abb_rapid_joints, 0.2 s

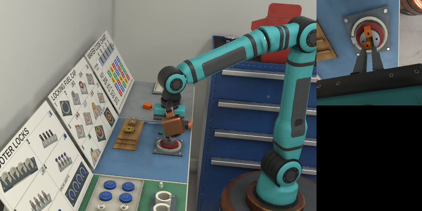R joints -11 -3 113 0 70 -65, 600 100 866, 0 0 -100, -97 24 0, 13. Camera 905 1481 1627, -17 -90 -41, -99 16 5
MoveAbsJ [-10.6,-2.8,112.8,-0.2,70.0,-65.2], vmax, fine, tool0;
g_MoveTo 12.9;

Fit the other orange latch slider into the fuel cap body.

MoveAbsJ [-12.0,-2.7,113.3,0.2,69.4,-62.9], vmax, fine, tool0;
g_MoveTo 0.0;
